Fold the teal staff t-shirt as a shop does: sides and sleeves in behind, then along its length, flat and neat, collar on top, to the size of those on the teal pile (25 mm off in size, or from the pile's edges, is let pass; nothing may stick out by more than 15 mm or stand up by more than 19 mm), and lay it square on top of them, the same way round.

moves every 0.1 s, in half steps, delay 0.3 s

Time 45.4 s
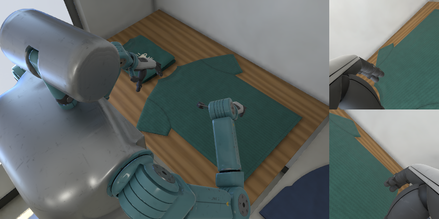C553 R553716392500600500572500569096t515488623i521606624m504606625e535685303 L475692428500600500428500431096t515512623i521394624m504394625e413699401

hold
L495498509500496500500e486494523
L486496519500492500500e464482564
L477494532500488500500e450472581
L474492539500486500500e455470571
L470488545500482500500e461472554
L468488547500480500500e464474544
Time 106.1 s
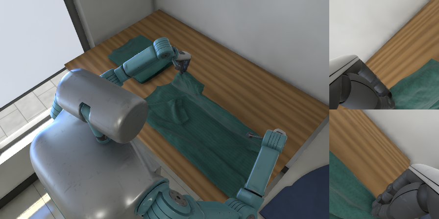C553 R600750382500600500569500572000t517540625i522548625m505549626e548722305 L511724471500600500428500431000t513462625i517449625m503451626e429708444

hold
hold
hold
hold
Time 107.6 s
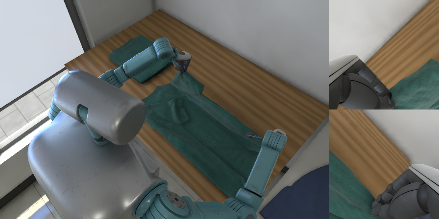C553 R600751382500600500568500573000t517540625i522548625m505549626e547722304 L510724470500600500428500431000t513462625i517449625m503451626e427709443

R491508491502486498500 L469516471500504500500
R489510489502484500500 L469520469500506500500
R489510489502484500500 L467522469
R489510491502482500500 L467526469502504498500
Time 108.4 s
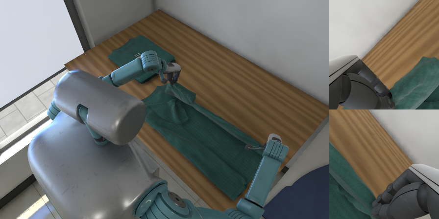C553 R595754378501600503551497586000t517540625i522548625m505549626e546723296 L498731458503600502424504436000t513462625i517449625m503451626e411717440

R491514493502482498500 L471542475502506500500
R493514493502482498500 L474542476502506500500
R493516495502482500500 L478542476
R493514495502482500500 L480544480500504498500
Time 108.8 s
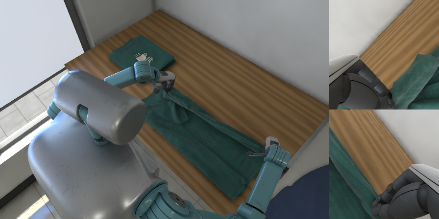C553 R594757376502600505538495592000t517540625i522548625m505549626e546724293 L491740452504600503421505439000t513462625i517450625m503451626e402721437

R495514494502484500500 L482544484502506498500
R495514494502484500500 L485544485502506498500
R498512496502484500500 L487542487
R498512498502486500500 L489538491500504498500
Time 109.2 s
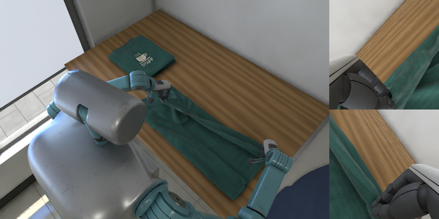C553 R592760375501600506527494596000t517540625i522548625m505549626e546723291 L487748448505600503419506442000t513462625i517450625m503451626e394723433

R498510498502488500500 L491536493500504498500
R498510498502488500500 L493534495502504500500
R498508498502490498500 L495530494502504500500
L498518496
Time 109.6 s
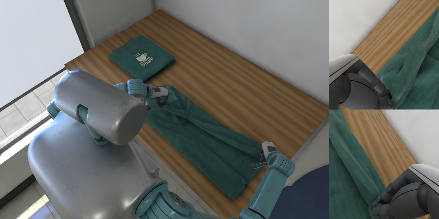C553 R592762375501600508517492598000t517540625i522548625m505549626e546723291 L485756446507600504417508445000t513462625i517450625m503451626e389724430

R500502500500498500500
hold
R500500500
hold
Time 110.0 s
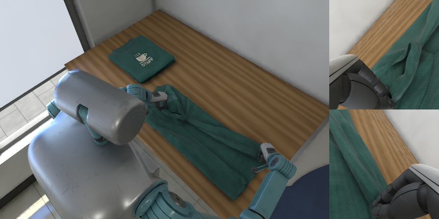C553 R591764374501600509511491599000t517540625i522548625m505549626e547723291 L484761445507600505416509446000t513462625i517450625m503451626e387725428

hold
hold
R500498500500502500500 L504486502500498500500
R500494502498504500500 L509472505500496500500
R502490504498506500500 L513460509498496500500
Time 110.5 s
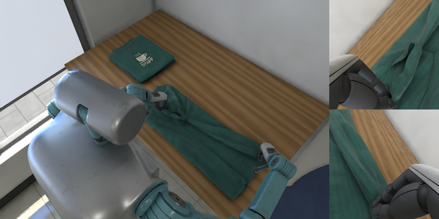C553 R591764374501600509511491599000t517540625i522548625m505549626e547723291 L484761445507600505416508446000t513462625i517450625m503451626e387725428

R502488504498508500500 L515458511498496502500
R502490504498508500500 L519456512498496502500
R502488504498508500500 L521454514500496502500
R503486506498510502500 L524452520498496502500e541486524
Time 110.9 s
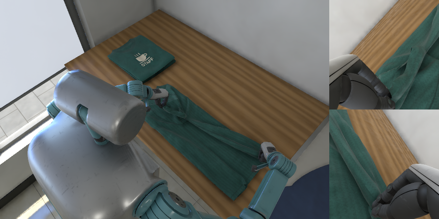C553 R592762375501600507516492598000t517540625i522548625m505549626e547723291 L486753446506600504418507444000t513462625i517450625m503451626e391724431

R505486508498510502500 L528454521498494502500e547484526
R505486508498510500500 L533454525498494502500
R507486507498510500500 L535456529498494502500
R507486507496510500500 L537458533498494502500
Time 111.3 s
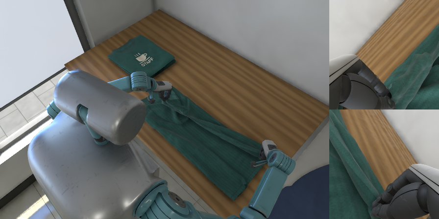C553 R592759376501600506522494597000t517540625i522548625m505549626e547722292 L492743450505600503420505440000t513462625i517450625m503451626e400722435

R507488509496512500500 L539462532500494502500
R507488511498512500500 L543468534500494502500
R507488511498510500500 L544472536498494502500
R507488509498510500500 L544476536
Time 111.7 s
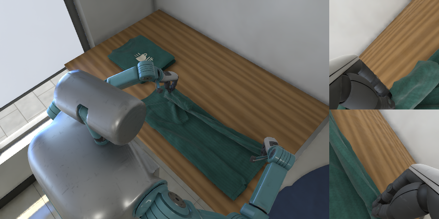C553 R594756378501600504530496595000t517540625i522548625m505549626e548722294 L499735457503600502422504437000t513462625i517450625m503451626e411719439

R509490509498510500500 L541480534500494500500
R509490511498510500500 L541484534500494502500
R509492511498508502500 L540488534500494502500
R507492509498508502500 L537494531
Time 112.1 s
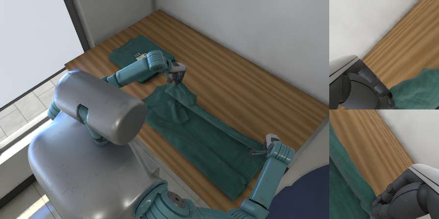C553 R595754380501600503536497593000t517540625i522548625m505549626e549721297 L507731463502600501424502435000t513462625i517450625m503451626e422714441

R507492507498508500500 L535498529500496500500
R507494507498506500500 L531498525498496500500
R507496507498506500500 L526498522498496500500
R505498506 L515500515500498500500
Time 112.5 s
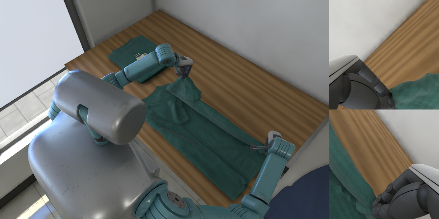C553 R597752382500600501542499591000t517540625i522548625m505549626e550720300 L516729471500600500427500432000t513462625i517449625m503451626e431710441

hold
hold
L500500500
hold
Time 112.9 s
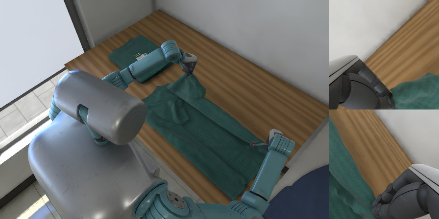C553 R598752383500600500544500590000t517540625i522548625m505549626e550719302 L519729473500600500428500431000t513462625i517449625m503451626e435708441

hold
hold
hold
hold
hold
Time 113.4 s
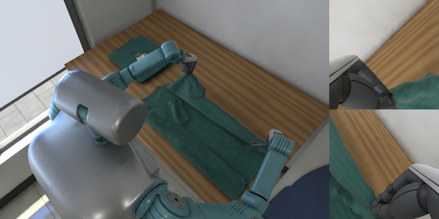C553 R598752383500600500544500590000t517540625i522548625m505549626e550719302 L519729473500600500428500431000t513462625i517449625m503451626e435708441

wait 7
R496498496500498500500 L491498491
R493498493500496500500 L482498482500502500500
R491498489502494500500 L473500474500504500500
R489500489502494500500 L471502473500504500500
R489500487500492500500 L469504471500504500500
R487500485500492500500 L469506469500504500500
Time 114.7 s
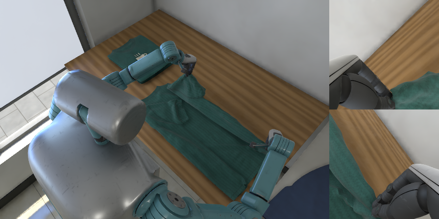C553 R597752382500600500542500591000t517540625i522548625m505549626e550719300 L516729471500600500427500432000t513462625i517449625m503451626e432710441

R487500485502492500500 L466508465500504500500
R485502485502492500500 L464512465500506498500
R484506483500490500500 L462516463500506498500
R482506484500490500500 L462520463500506500500
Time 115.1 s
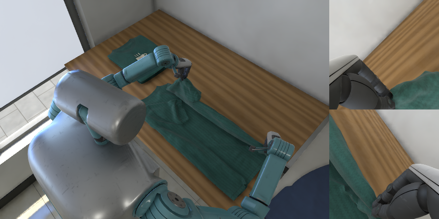C553 R594752379500600501538499593000t517540625i522548625m505549626e549720296 L510730464501600501425501434000t513462625i517449625m503451626e425714440

R482508484502490500500 L464524463502504500500
R484508481502490500500 L464528463502504500500
R484510481502490500500 L464532465500506500500
R484512483502490500500 L465536467500506500500e449512491
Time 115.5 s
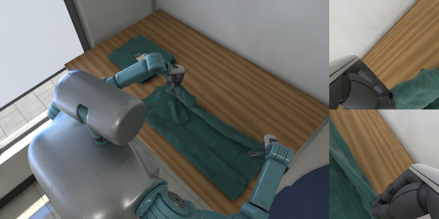C553 R591753376500600502531498595000t517540625i522548625m505549626e548722292 L502733457502600501423502437000t513462625i517450625m503451626e416718439

R482516484500490500500 L469538469500506498500
R485516485500492500500 L471540471500506500500
R485516485502492500500 L473542474500506500500
R487516485502492500500 L476544476
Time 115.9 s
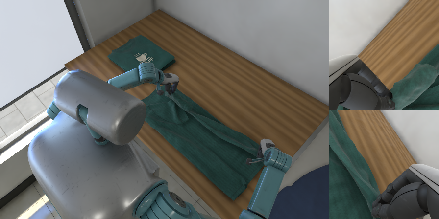C553 R588755372501600503524496597000t517540625i522548625m505549626e547723287 L495740450502600502420503440000t513462625i517450625m503451626e406721436

R487516487500490500500 L478544480500504498500
R489516487500492500500 L482542482500504498500
R491518489502492500500 L485542485500504500500
R491516491502494500500 L487540487500504500500
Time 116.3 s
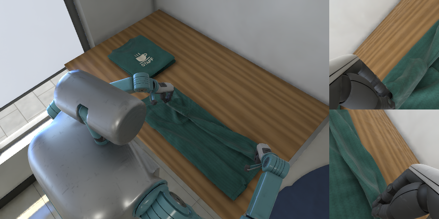C553 R584759369501600504517496598000t517540625i522548625m505549626e545724283 L489750444504600502418504443000t513462625i517450625m503451626e397724433

R491516493500494500500 L489538489502504500500
R493514495500494500500 L491532491502504500500
R497510494 L495520494
hold
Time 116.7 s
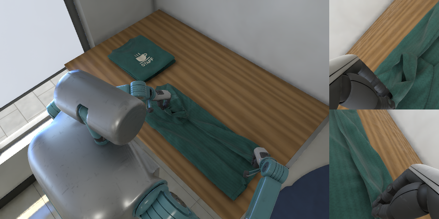C553 R582762367501600505513495599000t517540625i522548625m505549626e544724281 L487757441504600502417505445000t513462625i517450625m503451626e392726429

R500500500
hold
hold
hold
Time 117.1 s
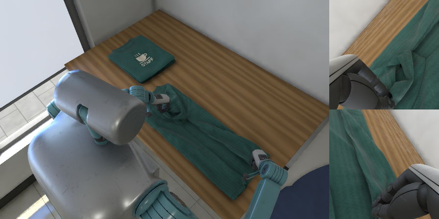C553 R582763366501600505511495599000t517540625i522548625m505549626e543725280 L486761440504600503416505446000t512462625i517450625m503451626e391726428

R500500496500502500500 L498500498
R497502494498504500500t500513495i498496498m499498497 L494502497498500500500t504486495i503508497m501501498
R497502492t499496499i499510501m499512500 L491504495498500502500t503502498i503495500m501488500
R497502492498504500500t499482499i500524501m499522499 L491504495t502516499i503479500m500477500
R499502492498504500500t499477500i500523501 L491504495498500502500t502519499i501475500m501480500
R497504492498504500500t499482500i500518500m500516500 L489504495498500502500t501518500i501478499m500485500
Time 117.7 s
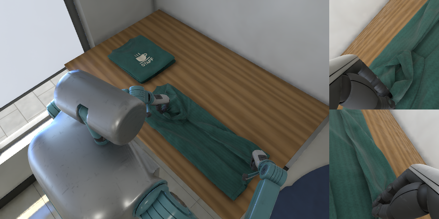C553 R581763365501600504513496599000t516540624i521552625m504554625e543725279 L485761440503600502416504446001t514463624i520449626m504445625e390726428

R497504492496504500500 L489504495498500502500t500509500i501490500
R497502492 L491504495498500502500t500502500i500498500
R497502492498504500500t500499500 L491504495
R497502492498504500500 L491504495500500502500i500501500
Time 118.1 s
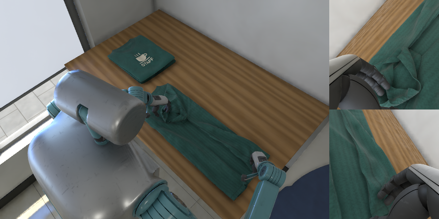C553 R581764363500600502516498599039t515520624i522574626m504574626e542725278 L483762439502600501416502446041t515481624i521425625m504426625e389726428

R497502492498504500500 L491504495498500502500
R499502492498504500500 L493504495498500502500
R499502494 L496502496
hold
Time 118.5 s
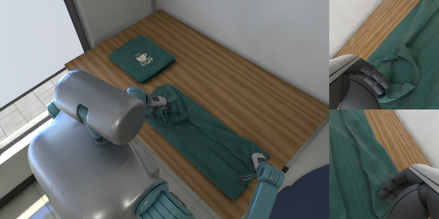C553 R580765362500600501519499598041t515519624i522574626m504575626e542725276 L481763437501600500416500446040t515481624i521426625m504426625e388725428

hold
hold
R503492508498510502500 L498502496498500504500
R503484514496520502500 L493502493497500506500
R504480520494524503500 L491504493497500506500
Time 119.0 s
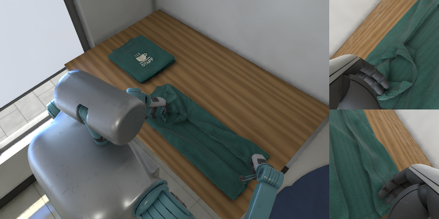C553 R580765361500600500520499598041t515519624i522574626m504575626e542725276 L480763437500600500416500446040t515481624i521426625m504426625e387725428

R504482520494524501500 L491504491496500504500
R506480520496524500500 L487502489
R506482520496522500500 L483500488498500502500
R514490521498514500500 L479500490
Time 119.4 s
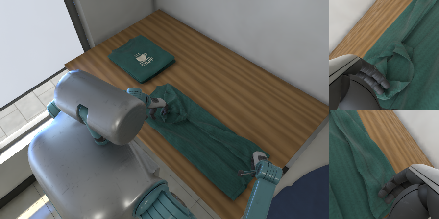C553 R581762364499600498532503595041t515519624i522574626m504575626e542726280 L479763436497600498416496446040t515481624i521426625m504426625e388725428

R520500524498506500500 L479500490
R525504528 L481500488
R527504528 L481502488
R527504528 L479502488
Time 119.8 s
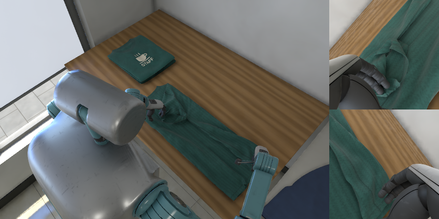C553 R583759368498600496544505590041t515519624i522574626m504575626e544726287 L475764433496600497416495446040t515481624i521426625m504426625e384724427

R523504526 L479500488
R514510517 L481500490
R505514506 L481500490
R500518500 L481500488
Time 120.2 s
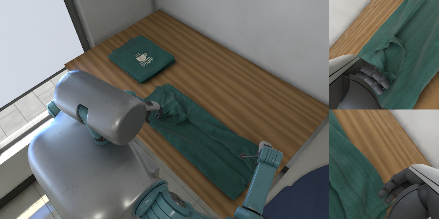C553 R588760374498600495544506589041t515519624i522574626m504575626e546724294 L471764431496600497416495446040t515481624i521426625m504426625e380723426

R498518498 L481498490
R498520498 L489486493
R498518498 L500472498
R493512493 L506464499
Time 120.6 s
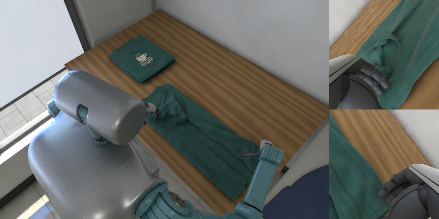C553 R589763375498600495544505590041t515519624i522574626m504575626e545725294 L467764428496600497416495446040t515481624i521426625m504426625e375721426

R491504489 L508464501
R489500485 L519476506500498500500
R487500485 L532488515502494498500
R487500485 L540496518502492498500
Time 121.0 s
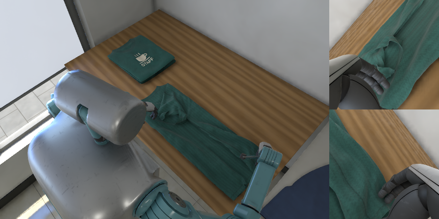C553 R588766374498600495544505590041t515519624i522574626m504575626e544726293 L467758428496600497416495446040t515481624i521426625m504426625e377720428

R487500485 L542498518502492498500
R487500487 L542496518502492500500
R487500487 L540496518502492498500
R487500485 L540496518502492498500
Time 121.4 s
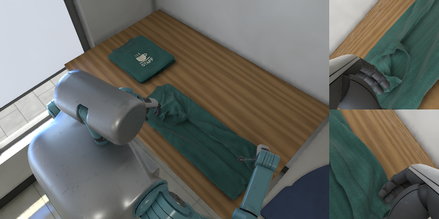C553 R586766371498600495544505590041t515519624i522574626m504575626e543727289 L473756431497600498418496443040t515481624i521426625m504426625e385724428

R489498485 L540498518502492498500e541506506
R491488489 L540496518502492498500
R493476495 L540496518502492498500
R496470496 L540496518500494498500
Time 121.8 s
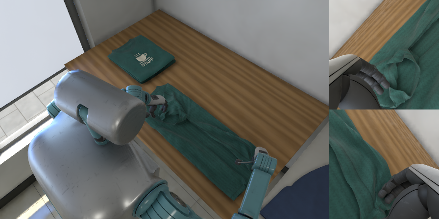C553 R583766368498600495544505590041t515519624i522574626m504575626e541727285 L482755435498600499422497438040t515481624i521426625m504426625e395727429

R496470496 L540496518502494498500
R496470496 L540496518502492498500
R496472496 L538498516502492498500
R498480498 L525498510
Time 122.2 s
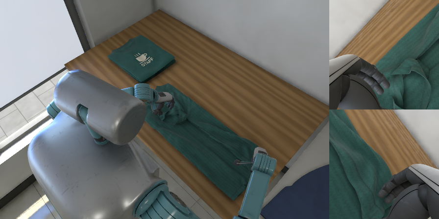C553 R582760367498600495544505590041t515519624i522574626m504575626e542726284 L491754439499600499425499434040t515481624i521426625m504426625e404728429

hold
hold
hold
L509504505496490502500
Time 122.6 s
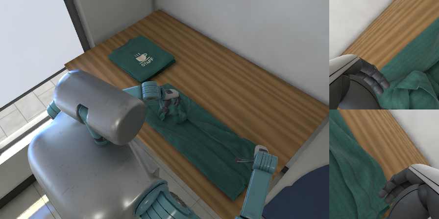C553 R581756366498600495544505590041t515519624i522574626m504575626e543725284 L497754441500600500428500431040t515481624i521426625m504426625e409729429

L519506510494480505500
L525508512493476507500
L525508512493476507500
L525508512492476505500
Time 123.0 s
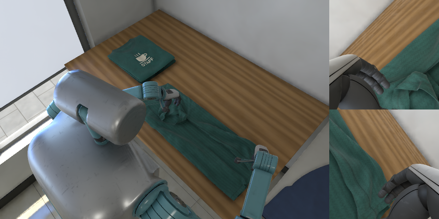C553 R581756366498600495544505590041t515519624i522574626m504575626e543725284 L498754442499600498431498428040t515481624i521426625m504426625e413729428

L525506512492476505500
L525508512492476505500
L523508512492476505500
L515514505496486504500
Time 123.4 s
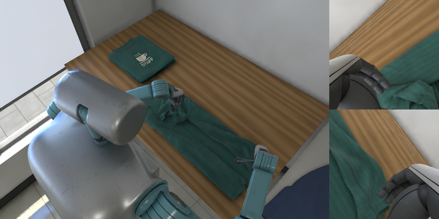C553 R581756366498600495544505590041t515519624i522574626m504575626e543725284 L503756444496600492445491417040t515481624i521426625m504426625e423729426

L504518500
L498520496500500500500
L498522496
L498522496
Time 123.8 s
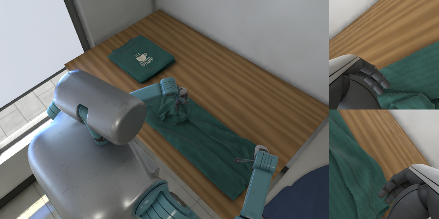C553 R581756366498600495544505590041t515519624i522574626m504575626e543725284 L507759445493599488456486411040t515481624i521426625m504426625e429729424

L497520494
L492512485
L490504475
L487500469
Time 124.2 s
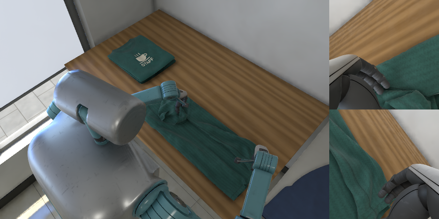C553 R581756366498600495544505590041t515519624i522574626m504575626e543725284 L506762445494599487456486411040t515481624i521426625m504426625e427730423

L487500469
L487500469
L489500469
L489500467
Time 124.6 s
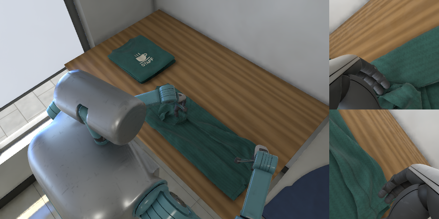C553 R581756366498600495544505590041t515519624i522574626m504575626e543725284 L504763439494599487456486411040t515481624i521426625m504426625e425732421

L489500469e491506495
L487500469
L487500469
L487500469
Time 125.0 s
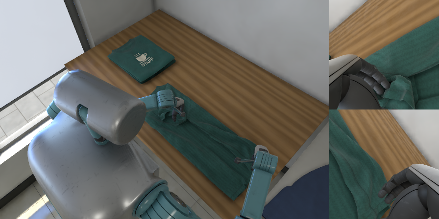C553 R581756366498600495544505590041t515519624i522574626m504575626e543725284 L502763433494599487456486411040t515481624i521426625m504426625e423734419

L487500469
L487500469
L487500469
L489500469
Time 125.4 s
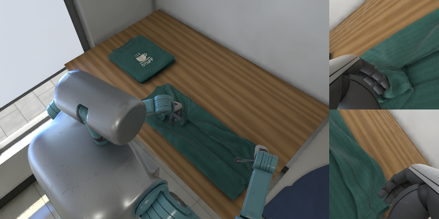C553 R581756366498600495544505590041t515519624i522574626m504575626e543725284 L499763427494599487456486411040t515481624i521426625m504426625e421736417

L487500467
L487500467
L489498469
L492486479
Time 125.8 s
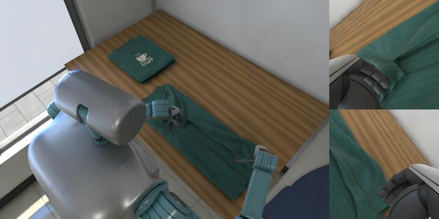C553 R581756366498600495544505590041t515519624i522574626m504575626e543725284 L496763419494599487456486411040t515481624i521426625m504426625e420737414

L495472488
L497464494
L500464498
L507472511504504498500
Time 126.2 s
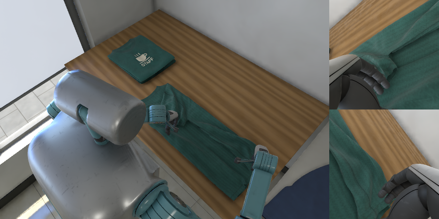C553 R581756366498600495544505590041t515519624i522574626m504575626e543725284 L494760415494599487456486411040t515481624i521426625m504426625e420738412

L515482527508508495500e503486526
L517488534508512495500
L517490534508512495500
L517490534508512495500
